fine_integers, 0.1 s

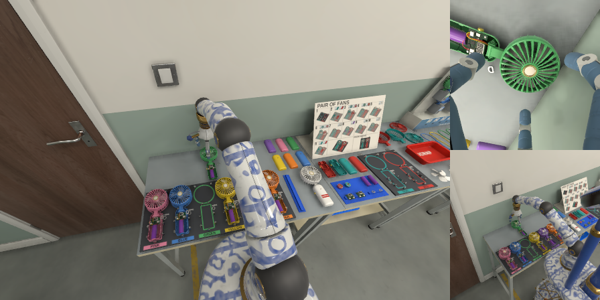R 678 87 78, 0 -1 -100, 99 -15 0, 107, tips 0 -62 147, 53 30 147, -53 31 147. Base. Camera 41 135 731, 67 -14 -73, -20 -98 0
67814,8749,7807,23736,20411,-139,10680,0,-6167,14686,5316,3036,14694,-5296,3087,14674,0,0,0

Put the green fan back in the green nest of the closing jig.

68012,8800,7241,22258,22021,-147,10699,0,-6187,14683,5354,3047,14691,-5277,3112,14649,1,7,-1
